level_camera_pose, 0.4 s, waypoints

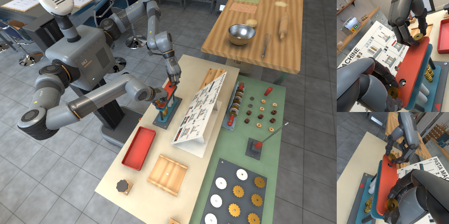R -81 646 471, -2 100 0, 73 1 68, 21, tips 17 27 123, 25 65 124, 6 64 125, -13 41 59. L -10 645 620, 0 100 1, -46 -1 89, 20, tips 18 -27 123, 25 -64 124, 6 -65 124, -13 -40 59. Base. Camera 857, -4 85 53, 100 5 0
R480662368498600500573501568021t500500500i500500500m500500500r500500500 L497661405500600501454499589020t500500500i500500500m500500500r500500500 B500500500

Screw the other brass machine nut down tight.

R480662368499600500600501501007t502513497i500496499m500493497r500502497 L498661406500600500524500597006t500490497i500504499m500508497r500499498
